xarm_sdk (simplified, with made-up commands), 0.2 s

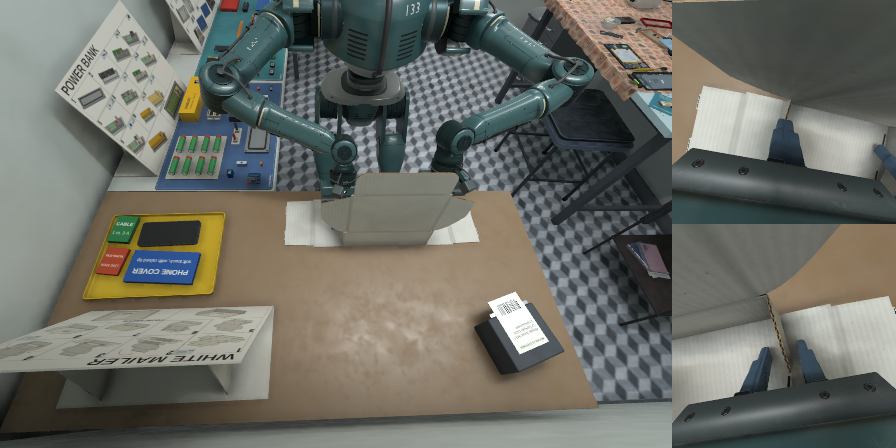R 499 -107 23, 49 0 -87, 1 -100 1, 36. L 512 126 82, 37 -2 -93, 1 -100 2, 0. Base. Camera 919 -166 726, -51 5 -86, 4 100 4
right.set_servo_cartesian([499.1, -106.8, 22.7, 179.6, -29.2, 0.9])
right.set_gripper_position(278)
left.set_servo_cartesian([511.8, 125.6, 82.3, 178.8, -22.0, 0.8])
left.set_gripper_position(0)
base.move(0.0, 0.0, 0.0)

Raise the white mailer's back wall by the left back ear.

right.set_servo_cartesian([504.1, -107.3, 15.7, 179.6, -29.5, 1.2])
left.set_servo_cartesian([512.7, 126.6, 75.3, 179.1, -21.6, 0.7])
left.set_gripper_position(1)
